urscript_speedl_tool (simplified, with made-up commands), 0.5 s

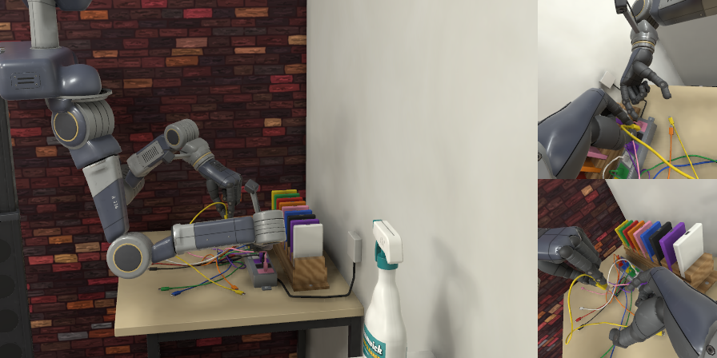R -88 592 1656, -73 45 52, 62 11 78, 49, tips 16 3 124, 15 91 125, 6 44 73, -10 41 63, -22 39 56. L -109 552 1716, 14 99 -4, -84 14 52, 0, tips 15 -37 125, 16 -55 126, 7 -45 62, -10 -43 56, -22 -41 51. Base. Camera 739, 0 26 97, 100 1 0

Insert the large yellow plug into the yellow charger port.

right: speedl(in_tool([0.009, -0.001, 0.014, 0.35, -0.85, 0.63]), a=5)
right: rq_move(122)
right: set_thumb([-0.002, 0.000, 0.000])
right: set_index([0.000, 0.000, 0.000])
right: set_middle([0.000, 0.000, 0.000])
right: set_ring([0.000, 0.000, 0.005])
right: set_little([0.000, 0.001, 0.002])
left: speedl(in_tool([-0.132, 0.026, -0.028, -0.38, 0.58, -0.34]), a=5)
left: rq_move(254)
left: set_thumb([0.000, 0.000, 0.000])
left: set_index([0.000, 0.000, 0.000])
left: set_middle([0.000, 0.000, 0.000])
left: set_ring([0.000, 0.000, 0.000])
left: set_little([0.000, 0.000, 0.000])
set_base([0.000, 0.000, 0.000])
